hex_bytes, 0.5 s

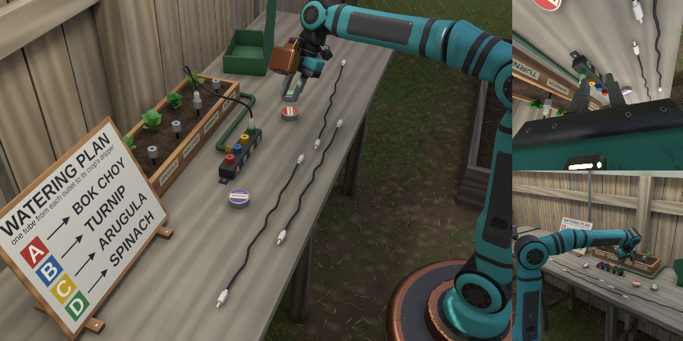R 95 777 1280, -34 90 -27, 74 8 -66, 28. Camera 1778, 0 64 77, 100 0 0

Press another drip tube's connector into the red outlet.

667B4FAB876AC41655BE1
